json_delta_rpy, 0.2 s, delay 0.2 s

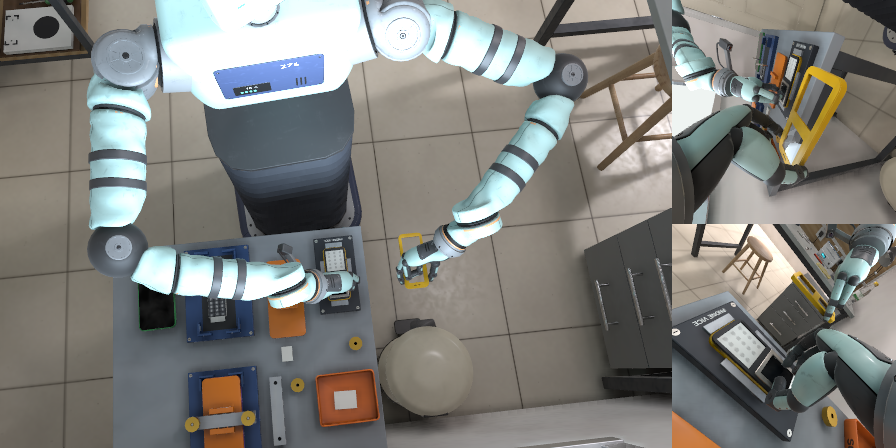R 451 58 26, 0 0 -100, 6 100 0, 7, tips 14 25 88, 15 52 88, 5 37 61. L 473 216 73, 49 -4 -87, 7 100 0, 28, tips 13 -12 104, 13 -68 105, 5 -38 52. Camera 621 18 1179, -25 5 -97, 18 98 0

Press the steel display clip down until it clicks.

{"right": {"position": {"x": -0.3, "y": 0.2, "z": -3.4}, "rotation": {"roll": 0.1, "pitch": 0.1, "yaw": -0.4}, "grip": 0.26}, "left": {"grip": 0.17}}
